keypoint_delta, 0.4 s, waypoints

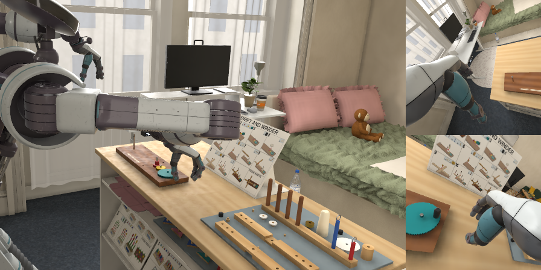R -26 683 1640, 1 100 1, 94 -1 34, 52, tips 22 22 153, 33 94 155, 9 94 154. L -501 373 2027, 0 100 0, -38 0 -93, 119, tips 21 14 152, 30 -130 154, 6 -130 154. Base. Camera 755, 2 29 96, 100 -7 0

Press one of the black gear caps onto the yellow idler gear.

R555502418521500504480500493t500511500i500489500m500489500 L500500500500500500499501500
